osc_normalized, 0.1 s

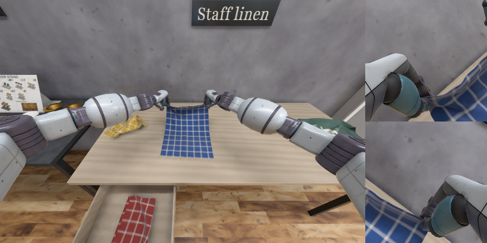R 961 -173 985, 48 10 -87, 85 18 49, 0, tips 21 53 153, 31 64 155, 5 55 151. L 959 113 984, 48 -19 -86, -80 32 -52, 0, tips 19 -49 153, 30 -60 154, 11 -62 154. Base. Head 0 40. Camera 199 0 1457, 76 0 -64, 0 -100 0

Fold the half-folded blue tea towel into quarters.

[0.061, -0.001, -0.062, 0.000, 0.000, 0.000, 0.99, 0.000, 0.000, 0.000, 0.000, 0.000, 0.000, 0.000, 0.000, 0.000, 0.061, 0.001, -0.052, 0.000, 0.000, 0.000, 0.99, 0.000, 0.000, 0.000, 0.000, 0.000, 0.000, 0.000, 0.000, 0.000, 0.000, 0.000, 0.000, 0.000, 0.000]
